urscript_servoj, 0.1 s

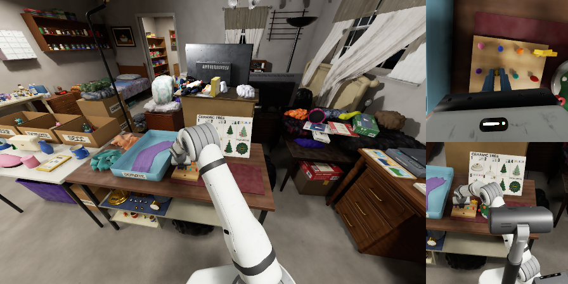R joints -23 47 86 -18 31 42, 702 232 43, 33 -3 -94, -9 -100 1, 12. Torso joints 426. Camera 11 138 715, 81 -12 -57, -14 -99 0
servoj([-0.3987, 0.8281, 1.4947, -0.3156, 0.5410, 0.7351])
rq_move(227)
set_torso([0.426])

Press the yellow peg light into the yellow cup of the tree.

rq_move(255)
